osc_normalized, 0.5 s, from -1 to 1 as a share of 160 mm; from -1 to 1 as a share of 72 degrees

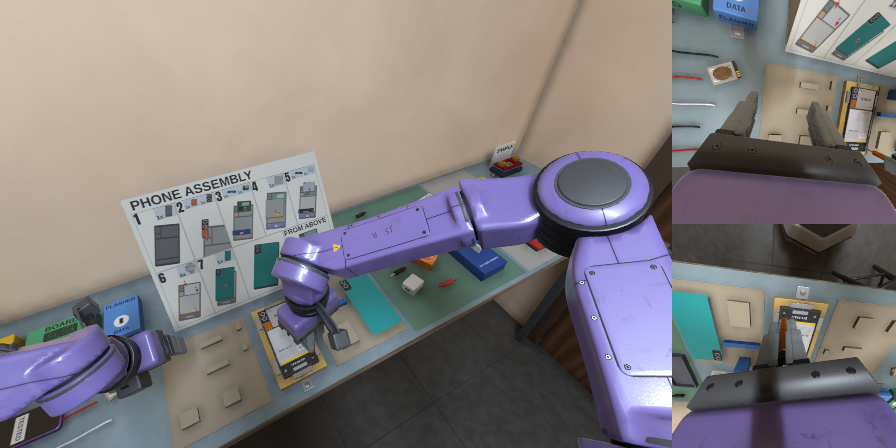R 437 -43 893, 0 0 -100, -54 84 0, 11. L 456 224 909, 49 -3 -87, 22 -96 15, 70. Base. Camera 132 -19 1449, 73 -17 -66, -22 -97 0

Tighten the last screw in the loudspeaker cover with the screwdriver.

[-0.003, 0.010, -0.006, 0.000, -0.001, -0.702, 1.00, 0.000, 0.000, 0.000, 0.000, 0.000, 0.000, -0.48, 0.000, 0.000, 0.000]
